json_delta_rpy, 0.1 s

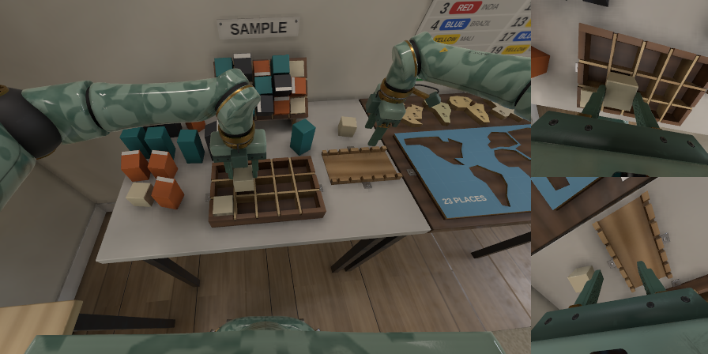R 620 -308 101, 1 0 -100, -99 16 -1, 61. L 478 53 105, 0 1 -100, 8 -100 -1, 48. Base. Camera 169 -1 528, 57 0 -82, -1 -100 0

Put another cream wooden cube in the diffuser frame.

{"left": {"position": {"x": 0.0, "y": -0.1, "z": -6.0}, "grip": 0.34}}
